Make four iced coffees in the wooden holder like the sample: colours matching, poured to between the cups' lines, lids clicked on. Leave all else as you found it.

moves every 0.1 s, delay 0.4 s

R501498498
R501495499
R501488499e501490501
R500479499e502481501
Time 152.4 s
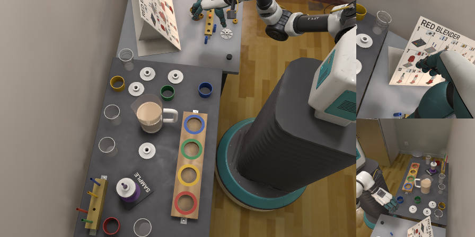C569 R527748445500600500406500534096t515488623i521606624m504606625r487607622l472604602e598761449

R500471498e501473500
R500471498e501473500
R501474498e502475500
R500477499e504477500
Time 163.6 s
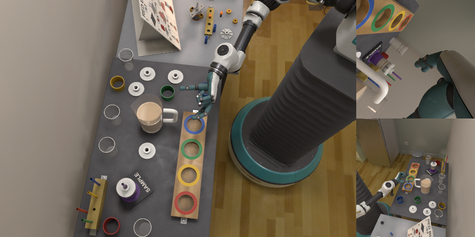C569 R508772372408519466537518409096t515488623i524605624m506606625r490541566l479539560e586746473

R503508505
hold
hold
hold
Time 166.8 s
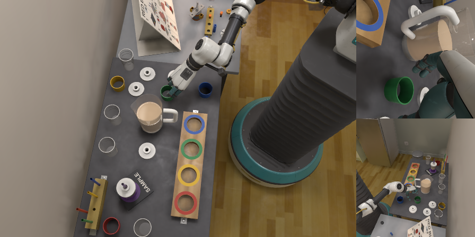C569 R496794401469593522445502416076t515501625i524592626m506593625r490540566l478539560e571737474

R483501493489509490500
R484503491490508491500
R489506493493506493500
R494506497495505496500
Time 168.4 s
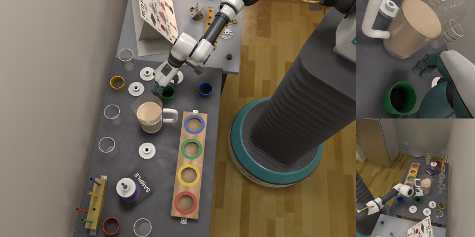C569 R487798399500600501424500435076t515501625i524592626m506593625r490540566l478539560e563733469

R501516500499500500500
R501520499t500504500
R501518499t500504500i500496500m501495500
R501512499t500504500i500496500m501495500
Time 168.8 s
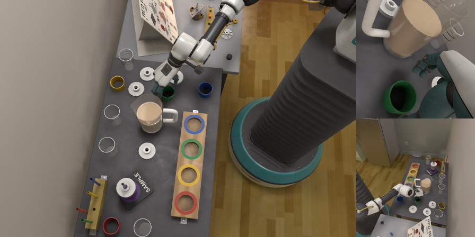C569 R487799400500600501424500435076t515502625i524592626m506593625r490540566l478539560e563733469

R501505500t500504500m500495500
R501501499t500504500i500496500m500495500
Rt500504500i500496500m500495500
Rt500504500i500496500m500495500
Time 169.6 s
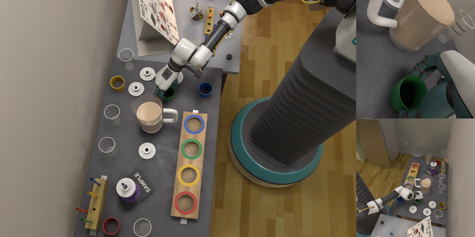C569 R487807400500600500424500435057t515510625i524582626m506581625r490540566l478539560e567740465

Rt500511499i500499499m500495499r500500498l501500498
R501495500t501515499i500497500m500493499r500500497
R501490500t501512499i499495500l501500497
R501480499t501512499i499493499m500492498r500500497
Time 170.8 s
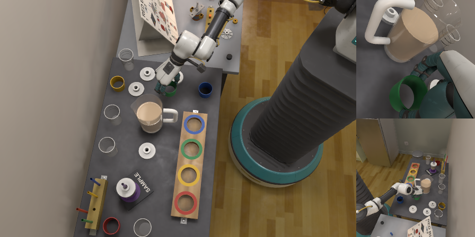C569 R490792398500600500424500435053t516511624i524579625m506579625r490540560l479539554e561729472

R535484480
R523485480r499501499l500501499
R514485475501500500500
R508484469
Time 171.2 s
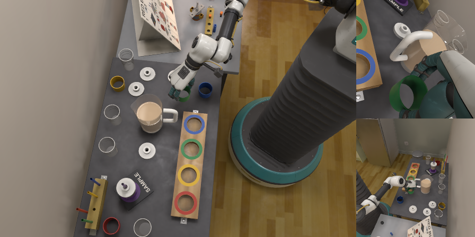C569 R505784388500600500424500435053t515511624i524579625m506579625r491541557l479540552e563729474

R505483464r500502499
R502483460
R500483457
R498483454
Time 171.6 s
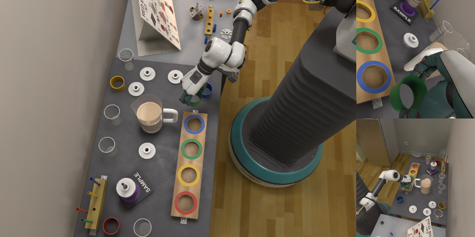C569 R513779380500600500424500435053t515511624i524579625m506579625r490542556l478541551e570740468

R497484452500500500500
R496490453
R497499457
R497513463
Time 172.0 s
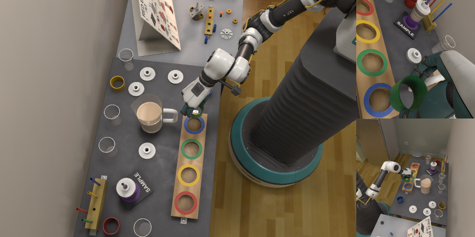C569 R514772364500600500424500435053t515511624i524579625m506579625r490543556l478541551e576756442

R498527469
R499540477
R500550484
R500549491
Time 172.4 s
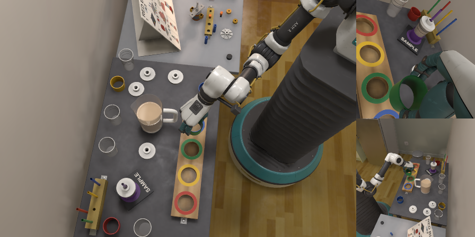C569 R513770349500600500424501435053t515511624i524579625m506579625r490543556l478541551e580759415

R501539497
R501522500
R502510501
hold
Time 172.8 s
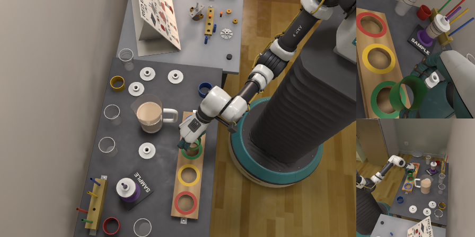C569 R512787338501600501424501435053t515511624i524579625m506579625r490543556l478541551e585759406

hold
hold
hold
hold
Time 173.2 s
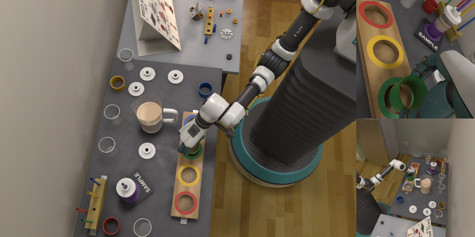C569 R512796337500600500424500435053t515511624i524579625m506579625r490543556l478541551e588760407

R501497500
hold
hold
hold
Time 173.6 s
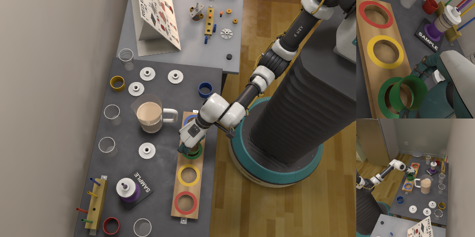C569 R512796337500600500424500435053t515511624i524579625m506579625r490543556l478541551e588760407

R501501500
R500505500
R500510500
R500514500501500500500
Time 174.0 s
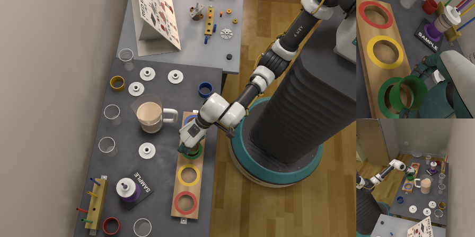C569 R512795337500600500424500435053t515511624i524579625m506579625r490543556l478541551e588760407

R501516500
R501515500
R501511500
R502508500t500510499i500496500m500495499
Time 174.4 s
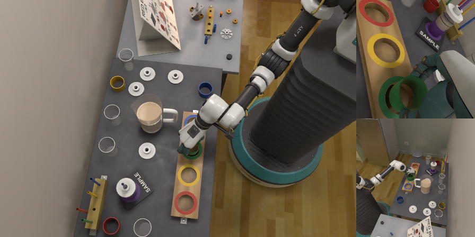C569 R511797337500600500424500435053t515511624i524579625m506579625r490543556l478541551e588760407

Rt500503500i500499500m500498500
Rt500499500i500501500m500501500
R501499500t500497500i500503500m500503500
Rt500495500i500505500m500505500
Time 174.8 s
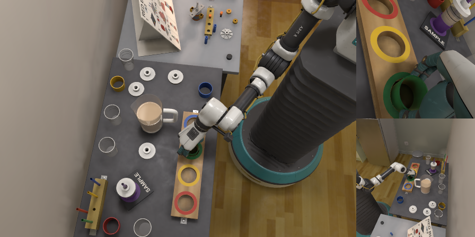C569 R511804337500600501424501435053t515511624i524579625m506579625r490543556l478541551e588760407

Rt500494500i500508500m500509500r500498504l500500503
Rt500497500i500506500m500506500l500499503
Ri500503500r500498507l501498506
Rt500501500r500500504
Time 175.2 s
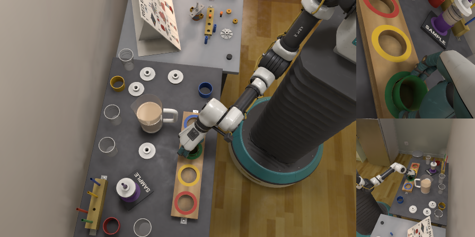C569 R511805337500600501424501435058t515509624i524581625m506581626r490543556l478541551e588760407

Rt500501500r500500503l500500503
Rr500500502l500500502
Rr500500502l500500502
Rr500500502
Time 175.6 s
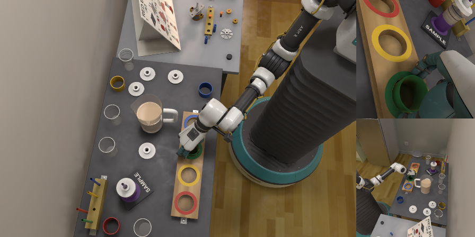C569 R511805337500600501424501435068t515505624i524588625m507588626r490541561l479540556e588760407

hold
R501495500t500496500i500505500m500505500r500499501
R501490500r500499501
R501481500i500504500
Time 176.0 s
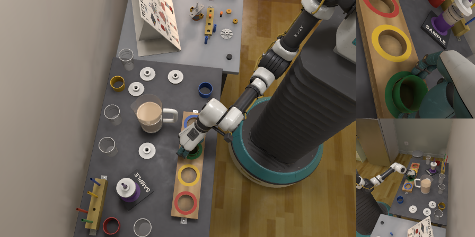C569 R511805337500600501424501435067t515506624i524588625m507588626r490541564l478539559e588760407

R501471500
R502465502t500499500
R504466507500502500500
R507472517500503500500
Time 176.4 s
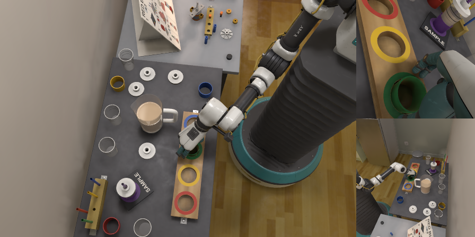C569 R511803337500600501424501435075t515503624i524592625m507592626r490540566l478539559e588760407

R509478529500503500500
R513486541500502500500
R516493550500503500500
R519499554500504500500
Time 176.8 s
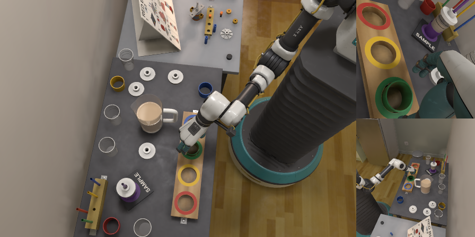C569 R512791339500600501423501436076t515501624i524592625m507593626r490540566l478539559e587760407

R521502555500505500500
R521506553500507500500
R520509551500508500500
R516512548500509500500
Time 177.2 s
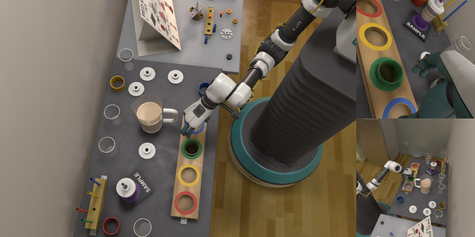C569 R516787355500600501420500439077t515501624i524592625m507593626r490540566l478539559e589762421

R511514546500507499500
R506514544500506499500
R503513541500504500500
R502511536500503500500
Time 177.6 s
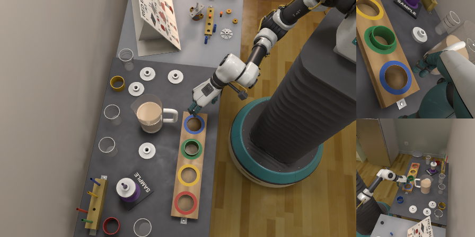C569 R524790376499600500415499447077t515501624i524592625m507593626r490540566l478539559e593760448

R503508532500503500500
R503505525
R503502517501502500500
R502500508
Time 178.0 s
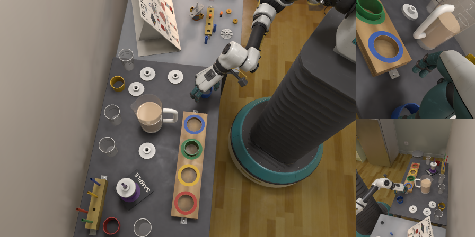C569 R526795394500600500411499454077t515501624i524592625m507593626r490540566l478539559e591748472

hold
R501499499500500500500
hold
hold
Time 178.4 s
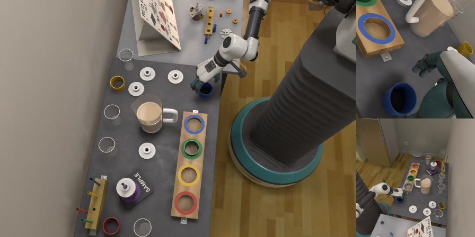C569 R527797403500600500410500456077t515501624i524592625m507593626r490540566l478539559e585735484

hold
hold
R499500498
R499501497
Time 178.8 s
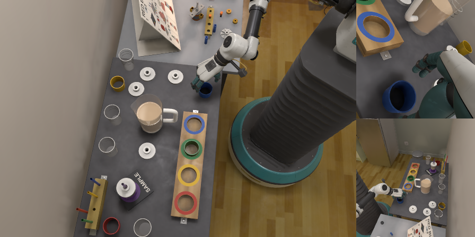C569 R527797403500600500410500457077t515501624i524592625m507593626r490540566l478539559e585733485

hold
hold
hold
R501503499
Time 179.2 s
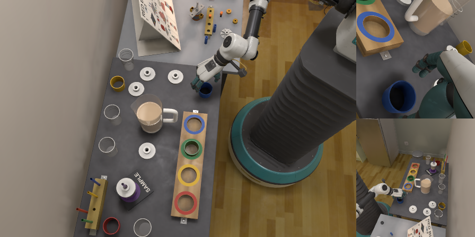C569 R527798403500600500410500457077t515501624i524592625m507593626r490540566l478539559e585734485

R501509499t500505500i500495500m500495500
R501516499
R500520499t500505500i500495500m500495500
R500518499t500505500i500495500m500495500
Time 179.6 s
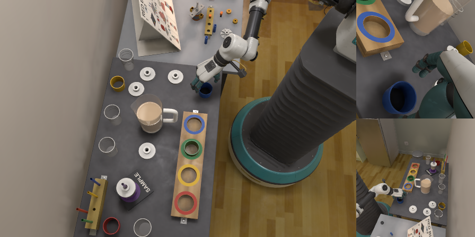C569 R527798403500600500410500457077t515501624i524592625m507593626r490540566l478539559e585735485

R500513498t500505500i500495500m500495500
R500506498i500495500m500495500
Rt500504500i500495500m500495500
R501499499t500504500i500495500m500495500
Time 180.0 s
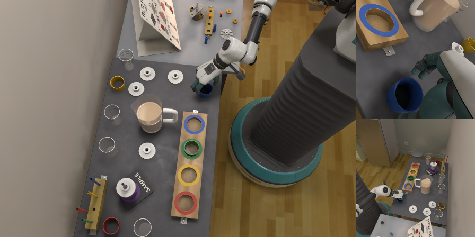C569 R527805403500600500410500457067t515506624i524587625m507588626r490540566l478539559e591740482

Rt500504500i500495500m500494500
Rt500501500i500499500m500499500
Rt500506500i500499500m500498499
Rt500511499i499497499m500497498r500500497l500500498
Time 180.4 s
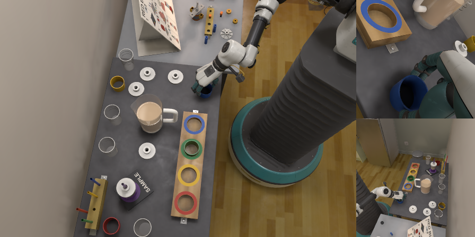C569 R527807403500600500410500457056t515511624i524581625m506582626r490540566l478539559e594743479

Rt500513499i499495499m500495498l501500497
Rm500494499r500500497
R500496499t501512499i500493500m500493499r500500497l501501498
R500490499r500500497l501500498
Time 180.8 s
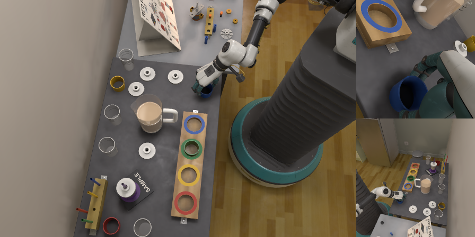C569 R527807403500600500410500457055t515511624i524580625m506580626r490540566l478539559e594743479

R500481498500501500500l500500498
R499472497r500500497l500500498
R497469494500501500500
R493473488501502500500i499494499r500501497l500501498
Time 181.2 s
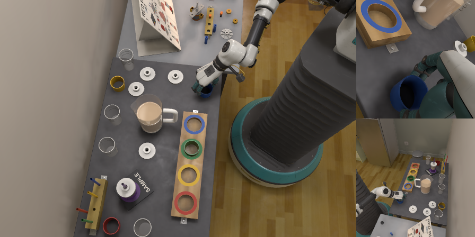C569 R527807403500600500410500457053t515512624i524579625m507580625r490540562l479540556e594743480

R489482482501505500500
R485491475500506500500
R484498471500507500500r499501499l500501498
R485501466500507500500
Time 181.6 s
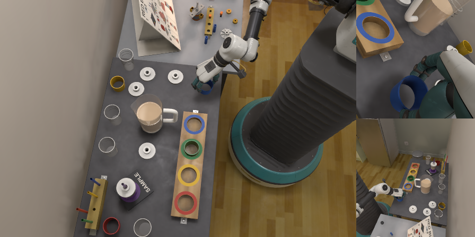C569 R526797402500600500409500458053t515512624i524579626m507580625r490540559l479540554e586736484

R492502463501505500500
R500500461501503500500r500502499
R502498459500499500500
R497495457500495501500
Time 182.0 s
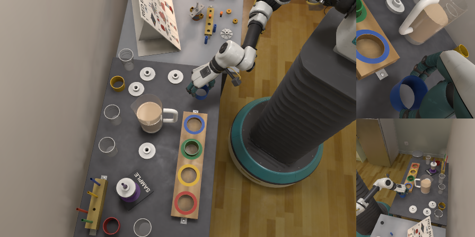C569 R521794393500600500406500465053t515512624i524579625m507580625r490541557l478541551e587746473

R490495458500492501500
R485498462500492500500
R486502472500493500500
R492505483
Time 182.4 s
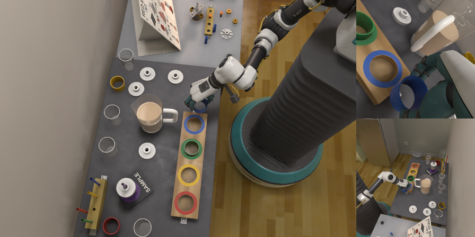C569 R520794378500600500405500467053t515512624i524579625m507580625r490543556l478542551e594761448

R497504491
hold
hold
hold
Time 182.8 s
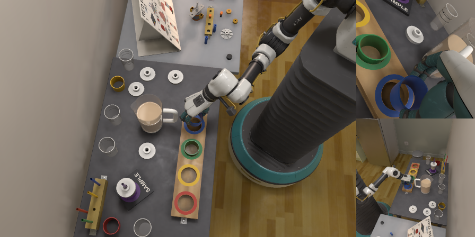C569 R515794365500600501409501458053t515512624i524579625m507580625r490543556l478542551e592763432

hold
hold
hold
R501498501
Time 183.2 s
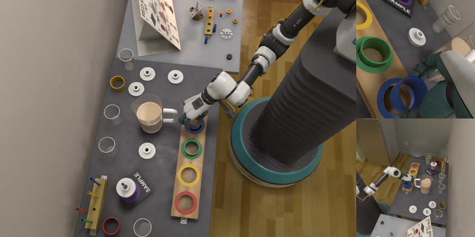C569 R514795363500600500409500458053t515512624i524579625m507580625r490543556l478542551e592763429

hold
hold
hold
R501502499499500499500
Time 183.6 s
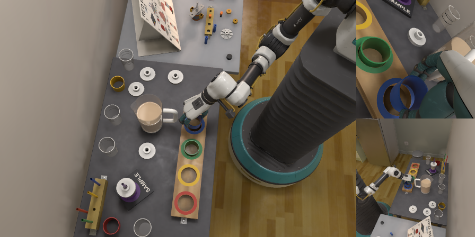C569 R514795363500600500409500458053t515512624i524579625m507580625r490543556l478542551e592763430

R502505499
R502510499499500499500
R502514499499500499500
R501516499
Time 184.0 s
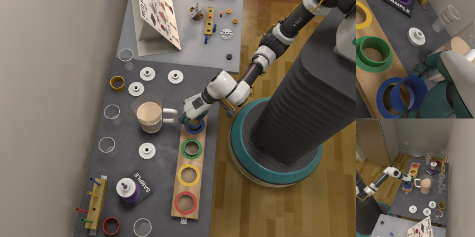C569 R514795364500600500409500458053t515512624i524579625m507580625r490543556l478542551e592763430

R501515499
R501512499
R501508500t501509500i499496500m500496500
R501503499t500503500i500499500m500498500
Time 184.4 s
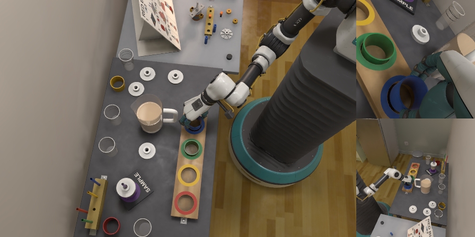C569 R515800363502600499409501458053t515512624i524579625m507580625r490543556l478542551e592763430

Rt500499500i500501500m500501500
Rt500497500i500503500m500503500
R501499500t500495500i500505500m500505500
Rt500494500i500508500m500507500r500498504l500499504
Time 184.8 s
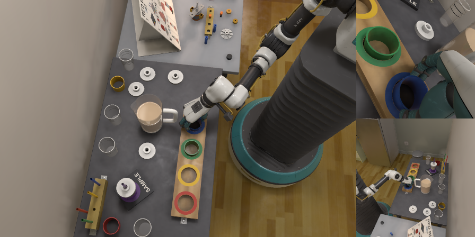C569 R514805363502600499409501458053t515512625i524579625m507580625r490543556l478542551e593764430

Rt500497500i500506500m500505500r500499503l500499503
Rr500498507l501498506
Rr500500504l500499503
Rr500500504
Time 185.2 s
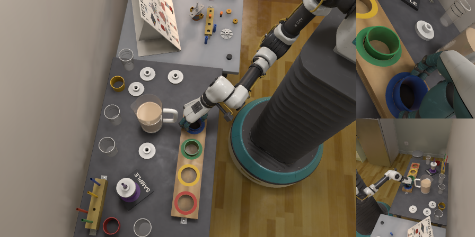C569 R515805363502600499409501458061t515508625i524583625m507584625r490543556l478542551e593764430

Rr500500502l500500502
Rr500500502
hold
Rr500500502l501500502
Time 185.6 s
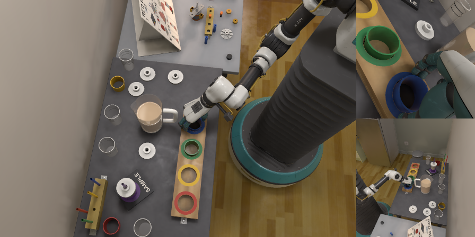C569 R515805363502600499409501458067t515506625i524588625m507588625r490541562l478540556e593764430

R501496500t500496500i500504500m500505500r500499501
R501491500r500499501
R501481499t500496500i500504500
R501470499
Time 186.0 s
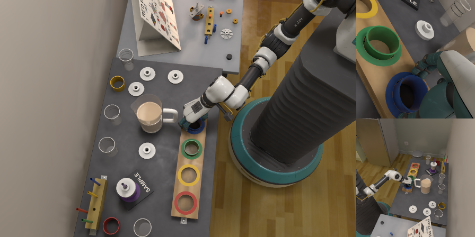C569 R515805363502600499409501458067t515506625i524588625m507588625r490541564l478540558e593764430

R500458499
R500448500
R498441500
R497438501500501500500
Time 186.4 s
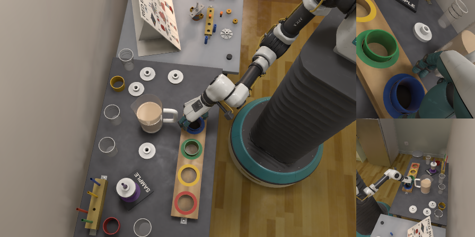C569 R515802363502600499409501458075t515502625i524592625m507592625r490540566l479539559e593763430

R495441503
R492446504500502500500
R489458506500502499500
R485472507500503499500
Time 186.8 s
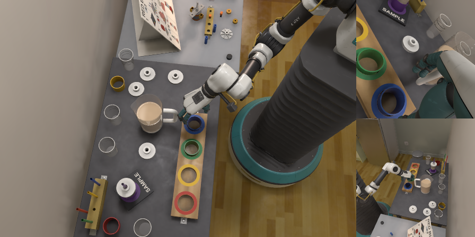C569 R514781364501600498409501458077t515501625i524592625m507592625r490540566l479539559e587762430

R479487512501504500500
R469497520501505500500
R461503527500506500500
R457505532500505500500
